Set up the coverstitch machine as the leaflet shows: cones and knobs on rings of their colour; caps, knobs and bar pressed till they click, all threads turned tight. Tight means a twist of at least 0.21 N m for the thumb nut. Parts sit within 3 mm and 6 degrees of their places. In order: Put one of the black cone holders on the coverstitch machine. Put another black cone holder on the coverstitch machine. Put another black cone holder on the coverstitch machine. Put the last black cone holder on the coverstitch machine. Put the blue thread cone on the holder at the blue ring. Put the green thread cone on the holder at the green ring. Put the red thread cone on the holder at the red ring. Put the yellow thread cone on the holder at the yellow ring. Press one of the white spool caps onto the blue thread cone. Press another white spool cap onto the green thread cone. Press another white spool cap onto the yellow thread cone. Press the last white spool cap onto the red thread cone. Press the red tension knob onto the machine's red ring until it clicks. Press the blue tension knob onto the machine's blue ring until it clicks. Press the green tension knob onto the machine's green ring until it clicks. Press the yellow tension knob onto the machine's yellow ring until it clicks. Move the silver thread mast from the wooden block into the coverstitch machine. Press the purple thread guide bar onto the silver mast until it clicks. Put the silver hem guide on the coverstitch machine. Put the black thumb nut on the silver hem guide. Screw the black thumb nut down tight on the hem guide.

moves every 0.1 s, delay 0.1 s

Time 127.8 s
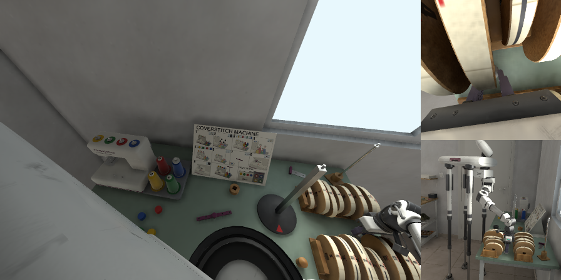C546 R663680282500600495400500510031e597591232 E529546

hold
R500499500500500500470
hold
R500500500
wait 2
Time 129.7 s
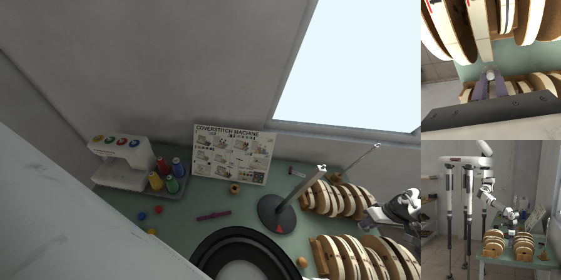C546 R664665287500600495400501510017e598581233 E529546

R500472500
R497476502500499501500
R489480507500495500500
R480483513500490500500e498490491
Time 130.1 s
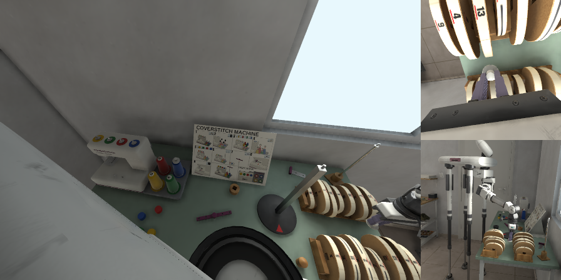C546 R663653288500600495400500508017e598575231 E529546

R469482520500486500500
R461480525500483501500
R457480527500482501500
R456481527500482500500
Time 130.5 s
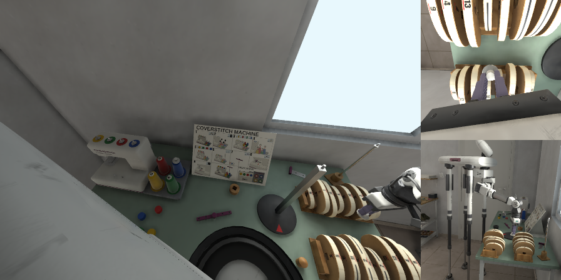C546 R649645297501600495401500486017e597569228 E529546

R455481527500481500500
R455482527500481501500
R455482526500481501500
R454483526500482501500
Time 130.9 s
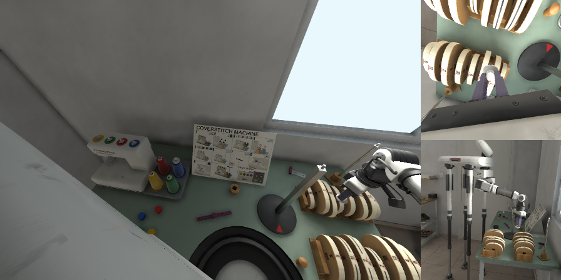C546 R629637309503600495409500459017e597562229 E529546

R453484525500482501500e500492509
R453484524500481500500e500492510
R453485523501481500500e500492513
R452486521500481501500e500492515
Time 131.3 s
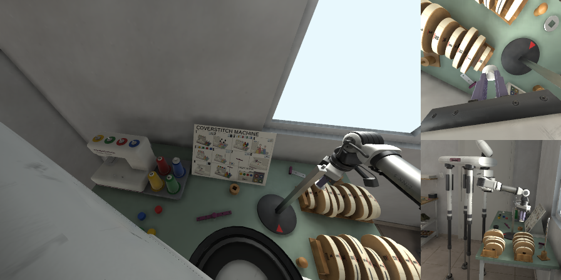C546 R609630320504600496424501435017e597558234 E529546

R450487518500482501500e500493517
R449489516500482500500e500493517
R448491514500481500500e500494518
R447493511500482501500e499494519
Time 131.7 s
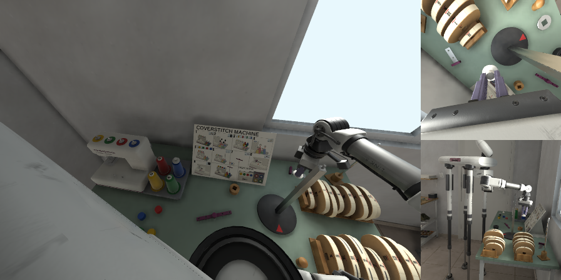C546 R587625328505600497446501416017e596555242 E529546

R446494508500482501500e499496519
R446495505500481500500e499497521
R446496504500481500500
R446499503500482501500
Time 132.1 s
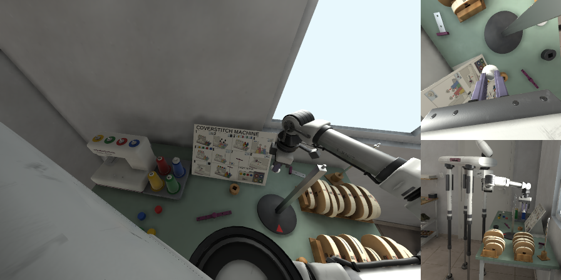C546 R563623331506600499471500404017e596553252 E529546

R445501503500482501500
R445503503500482501500
R445504502500482500500
R446505501500483500500
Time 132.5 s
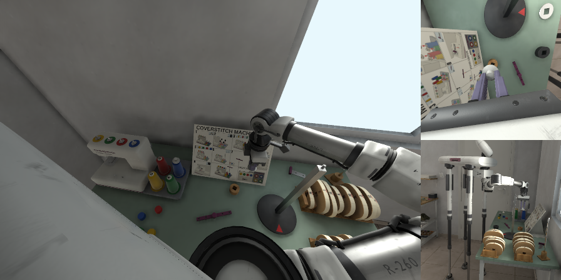C546 R539623333505600500499500400017e593552267 E529546

R446507501500484501500e486505544
R446508501500484501500e483507546
R446507501500484501500e479506547
R446507501500484500500
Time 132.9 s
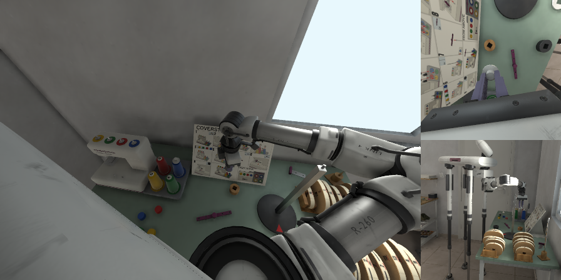C546 R515626333505600501524500403017e585554287 E529546

R446508500500485500500
R446509500500485501500
R446509501500484501500
R446509501500484500500
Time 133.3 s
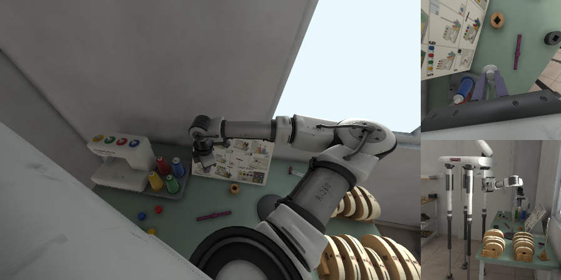C546 R491630334505600502546500411017e570555308 E529546

R446509501500485500500
R446510500500485501500
R449510500501485501500
R454509501501485501500e458511524
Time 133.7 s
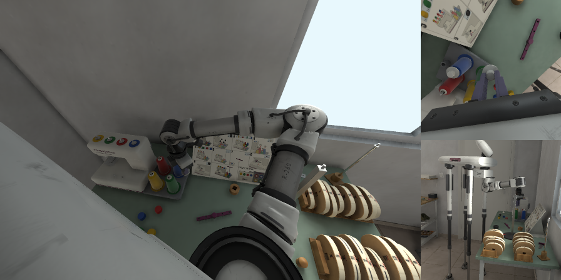C546 R467634334504600503565499424017e550559323 E529546

R466508501500489501500e468512517
R480506500500493500500
R491503500
R497501500500499501500
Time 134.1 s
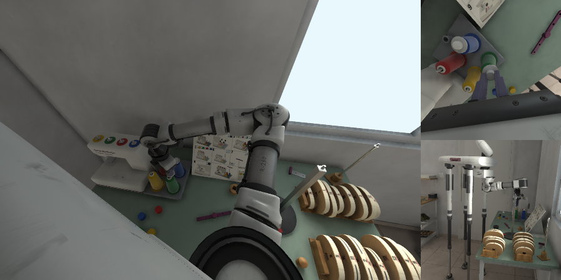C546 R454638334504600504576500435017e540562328 E529546

R499500500
R500500500
hold
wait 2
R497507500501500499500
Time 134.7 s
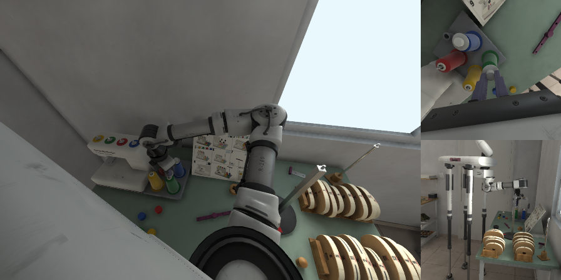C546 R454638335503600504576500435017e540562328 E529546

R494513500502500498500
R496513500
R499510500
R500510500
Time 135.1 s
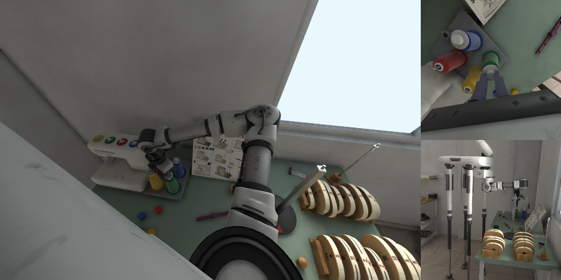C546 R452643335505600505576500435017e537564330 E529546

R500511500
R500512500
R500511500
R500510500
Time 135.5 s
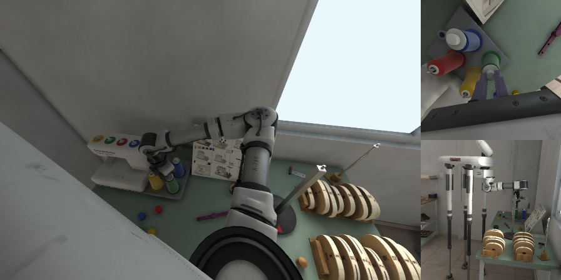C546 R452646335505600506576500435017e536566331 E529546

hold
R500503500
R500497500
R500496499
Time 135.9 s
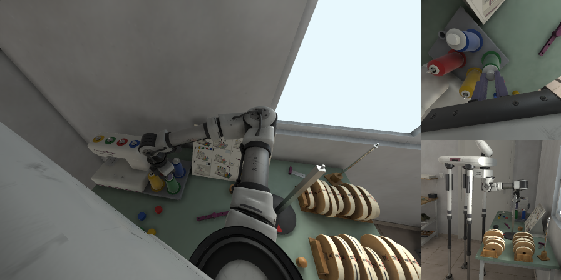C546 R452646335505600506576500435017e537566330 E529546

hold
hold
R500496500499500500514
hold
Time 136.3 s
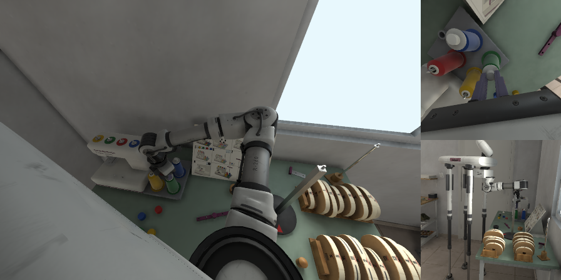C546 R452646335504600505576500435017e537566330 E529546

hold
hold
hold
hold
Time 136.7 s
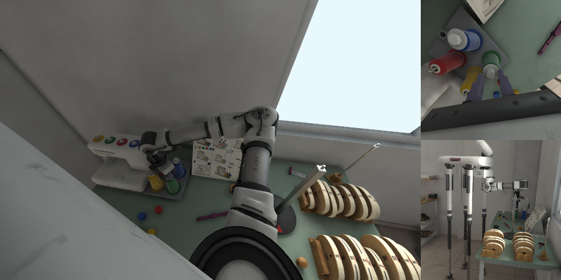C546 R452645335504600505576500435031e537565330 E529546

hold
hold
hold
R500491500
R499483499
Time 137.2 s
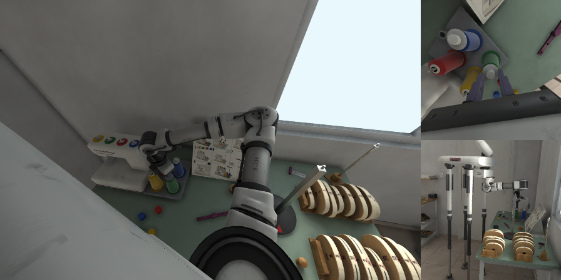C546 R452643335504600505576500435031e537565330 E529546

R495486496
R488495493
R477503487500499500500
R468509482500498500500
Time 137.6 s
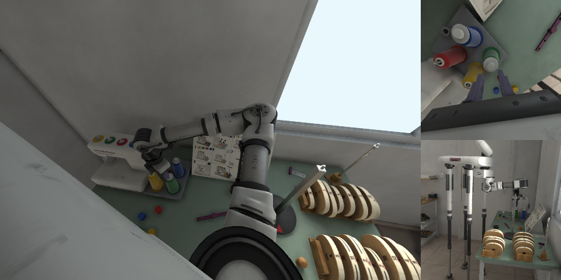C546 R446640331504600505576500435031e532563331 E529546

R462514478499498501500
R460516476499498501500
R459517476499497501500
R459518476499497501503
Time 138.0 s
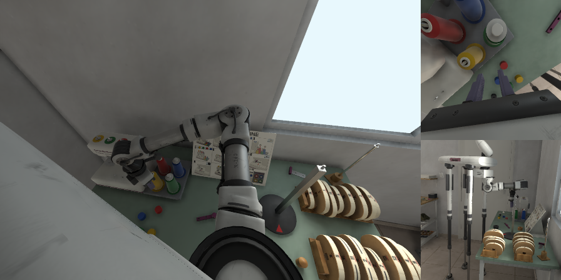C546 R429647322503600504579500438031e513568335 E529546

R459518475498497501500
R458518476498498502500
R458518476496498504500
R458518475495497504500
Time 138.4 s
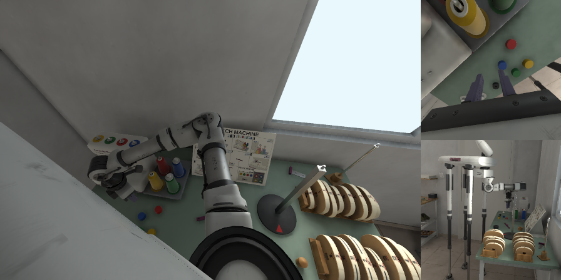C546 R411655311500600500581500441034e495576334 E529546

R459519476495497504500
R459520477496498503500
R459521478498499502500
R459521479498500502500
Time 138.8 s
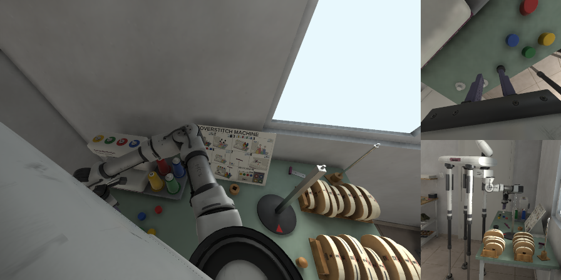C546 R392664301497600494583499444034e478585330 E529546

R462520481
R467519483499499502500
R477515488
R487509494500499501500
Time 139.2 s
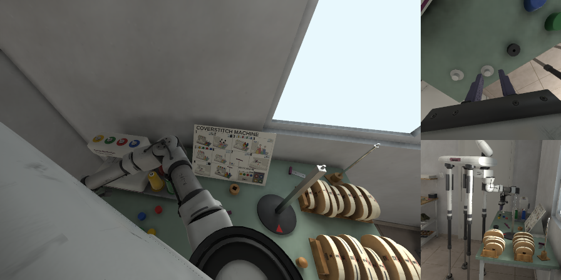C546 R378672294495600492583500445034e465591323 E529546

R494504498500499501500
R498502500
hold
R500500500
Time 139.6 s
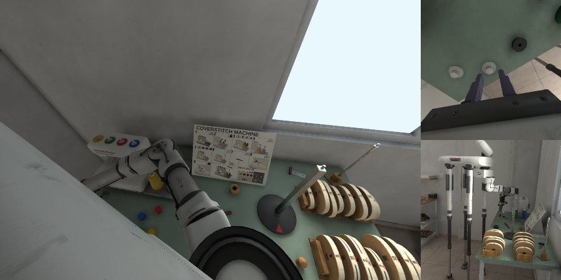C546 R377673293494600492584500445034e463592322 E529546

hold
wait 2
R498510500
R495519500
R496520500
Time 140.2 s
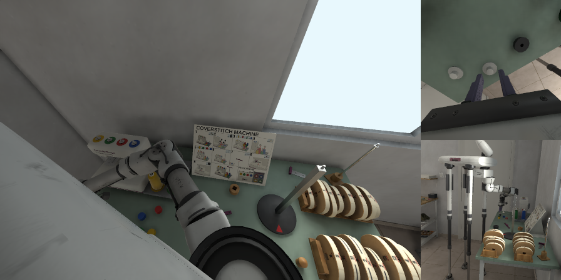C546 R376677293494600492584500445034e462594321 E529546

R499515500
R500507500500499500500
R500502500
R500500500500500500500
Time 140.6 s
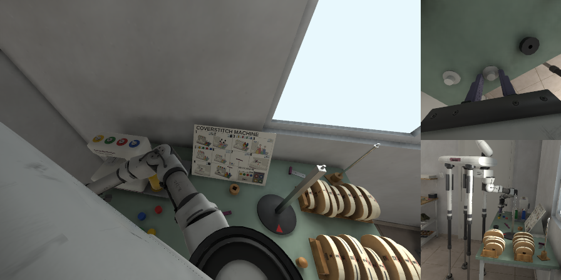C546 R375681293495600492584500446034e462596320 E529546

R500500500500500500466
hold
hold
hold
hold
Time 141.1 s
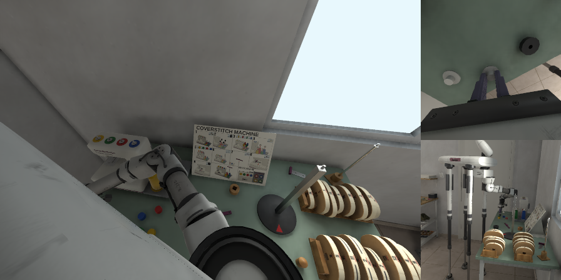C546 R375681293495600492584500446017e462596320 E529546

hold
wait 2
R500489500
R501478500
R502476502
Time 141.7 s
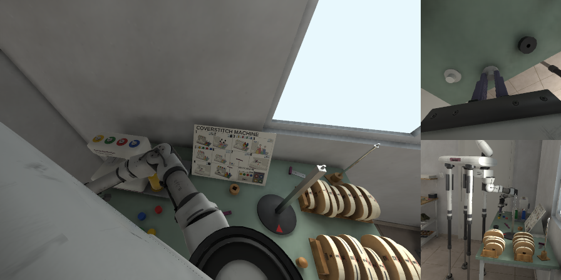C546 R375676293494600492584500446017e462594321 E529546

R505480505
R512478511
R520474518
R527471525
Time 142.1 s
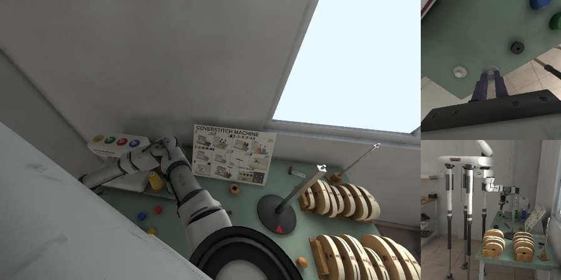C546 R381666298494600492584500446017e469588325 E529546

R530469528
R532469529
R533470529
R532471530
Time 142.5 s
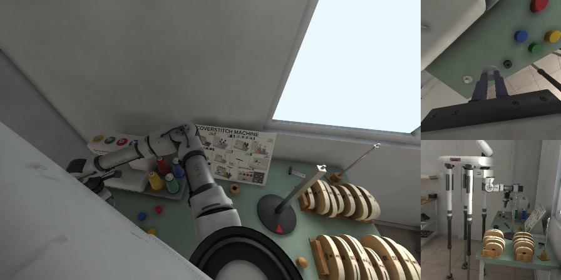C546 R395653310494600492584500446017e485580332 E529546

R533472530500499500500
R535476531e540490507
R537479532500499500500
R538485532
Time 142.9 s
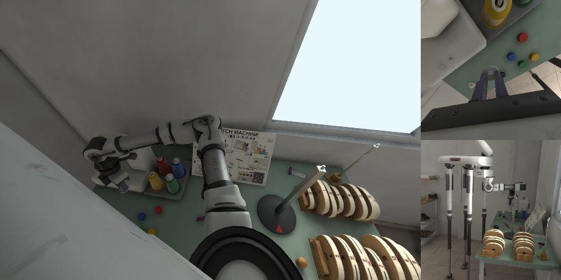C546 R410643324494599492585501447017e503575335 E529546

R539489532500499499500
R538492530
R533494526500501500500
R523498518500502500500
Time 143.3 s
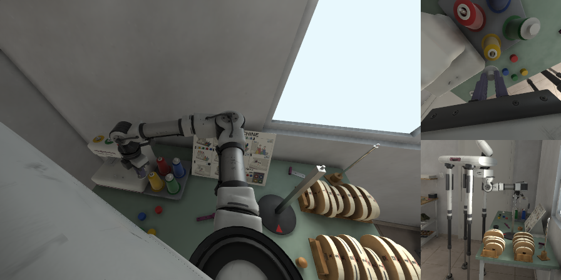C546 R426639336494599491585500447017e519572335 E529546

R513501510500502500500
R506501505
R502501502
hold
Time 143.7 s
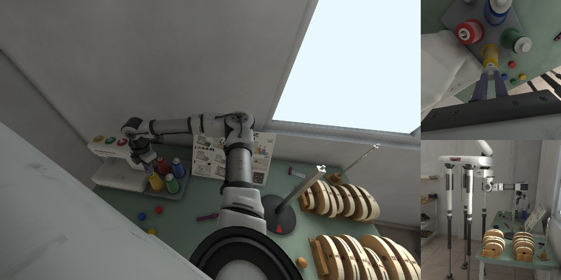C546 R430639339494599492584500446017e523572334 E529546

R500500500
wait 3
R500506499501500499500
R500512499
R500513499
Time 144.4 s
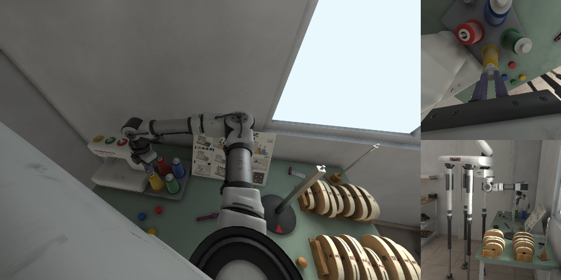C546 R430640339495600492584500446017e522573334 E529546

R500510500
R500509500
R500511500
R500512500
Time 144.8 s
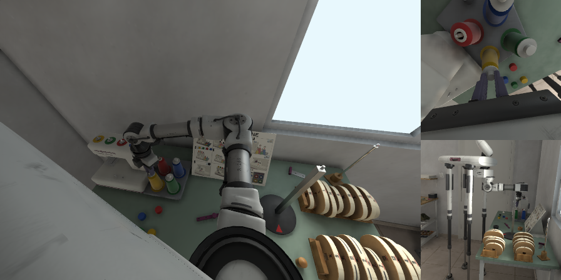C546 R430645339495600492584500446017e522575334 E529546

R500511500
R500511499
R500510499
R500504500
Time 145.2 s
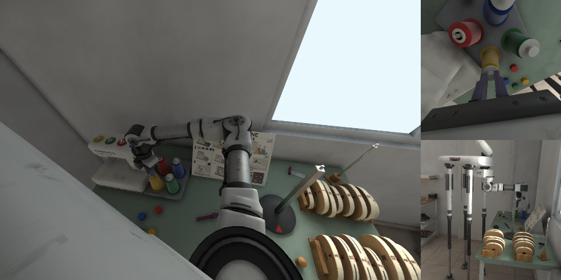C546 R430646340495600493584500446017e521576335 E529546

R500498500
R500497500
hold
hold
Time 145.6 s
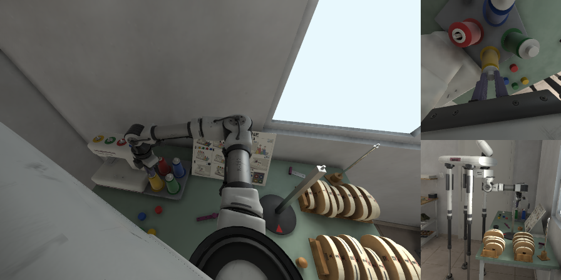C546 R430646339495600493584500446017e522575334 E529546

R500496500500500499514
hold
hold
hold
hold
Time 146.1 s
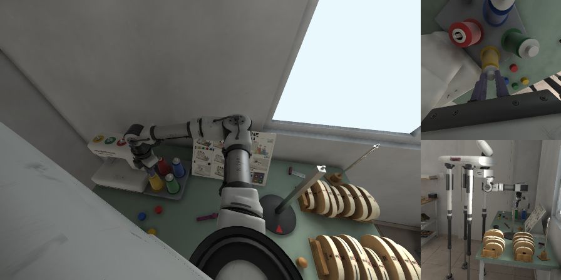C546 R430646339495600493584500446026e522575334 E529546

hold
hold
hold
R500491500
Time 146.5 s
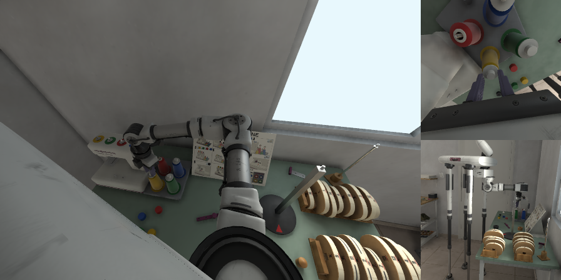C546 R430645339496600493584500446031e521575334 E529546

R499483499
R493485497
R485493493
R474502488
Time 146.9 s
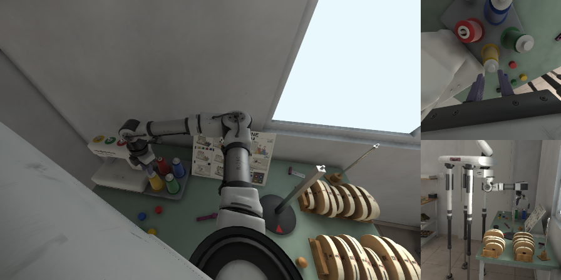C546 R427640338496600493584500446031e519572335 E529546

R463508483
R457512479
R454514478500500501504e456513499
R453515478
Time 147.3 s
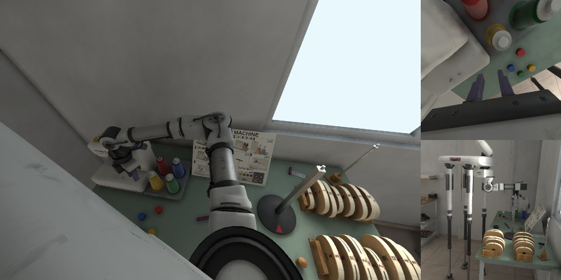C546 R409644329496600492584500446031e501575335 E529546

R454516479
R455518479500500500500
R456521479
R456524480
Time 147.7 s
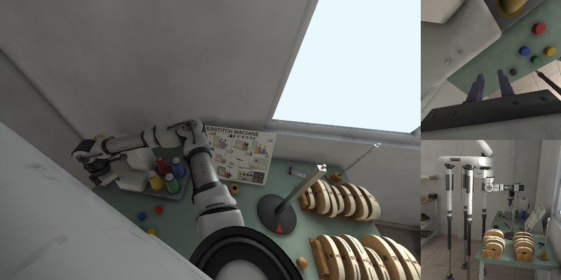C546 R389651320496600492584499446035e480580331 E529546

R457527482500500501500
R458529483
R459529483
R462528484
